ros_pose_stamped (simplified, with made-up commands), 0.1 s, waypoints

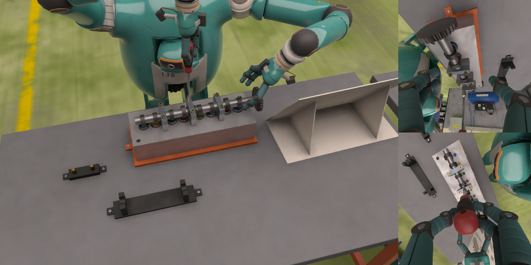R 315 1 364, 0 0 -100, -92 40 0, 19, tips 0 -19 144, 12 22 146, -12 13 145. L 359 167 219, -17 -54 -82, 96 -30 0, 90, tips 0 54 146, 12 -53 147, -12 -53 147. Base. Camera 1075 -149 991, -61 14 -78, 23 97 -1
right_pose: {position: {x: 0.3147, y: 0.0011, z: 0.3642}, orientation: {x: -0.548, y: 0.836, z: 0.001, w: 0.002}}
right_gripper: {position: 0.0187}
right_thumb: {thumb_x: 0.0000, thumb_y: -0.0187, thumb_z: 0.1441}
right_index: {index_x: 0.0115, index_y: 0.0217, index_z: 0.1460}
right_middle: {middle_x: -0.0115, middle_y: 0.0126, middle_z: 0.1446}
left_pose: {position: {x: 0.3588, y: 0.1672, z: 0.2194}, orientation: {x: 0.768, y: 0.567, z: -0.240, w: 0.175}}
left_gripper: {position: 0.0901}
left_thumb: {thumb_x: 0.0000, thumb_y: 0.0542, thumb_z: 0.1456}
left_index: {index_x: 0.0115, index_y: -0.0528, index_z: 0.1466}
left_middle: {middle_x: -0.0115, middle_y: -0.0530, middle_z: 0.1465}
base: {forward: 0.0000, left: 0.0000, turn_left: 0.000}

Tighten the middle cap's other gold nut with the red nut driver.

right_pose: {position: {x: 0.2950, y: 0.0032, z: 0.3661}, orientation: {x: -0.847, y: 0.532, z: 0.004, w: -0.002}}
right_gripper: {position: 0.0037}
right_thumb: {thumb_x: 0.0000, thumb_y: 0.0043, thumb_z: 0.1341}
right_index: {index_x: 0.0115, index_y: -0.0054, index_z: 0.1339}
right_middle: {middle_x: -0.0115, middle_y: 0.0035, middle_z: 0.1413}
left_pose: {position: {x: 0.3586, y: 0.1671, z: 0.2195}, orientation: {x: 0.768, y: 0.567, z: -0.240, w: 0.175}}
left_gripper: {position: 0.0902}
left_thumb: {thumb_x: 0.0000, thumb_y: 0.0545, thumb_z: 0.1456}
left_index: {index_x: 0.0115, index_y: -0.0530, index_z: 0.1471}
left_middle: {middle_x: -0.0115, middle_y: -0.0529, middle_z: 0.1472}
base: {forward: -0.0001, left: 0.0003, turn_left: 0.000}
